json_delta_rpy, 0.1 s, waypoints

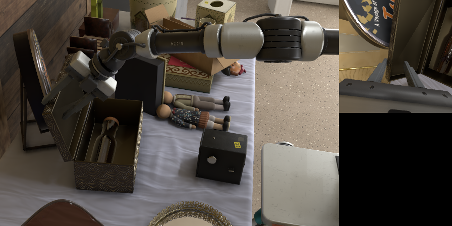R 867 156 245, 67 8 -74, -73 -9 -67, 56. Camera 463 1120 988, 9 -80 -59, -99 -16 7

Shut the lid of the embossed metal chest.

{"arm": {"position": {"x": -50.1, "y": -5.9, "z": 10.2}, "rotation": {"roll": 0.1, "pitch": 0.9, "yaw": 0.0}, "grip": 0.36}}
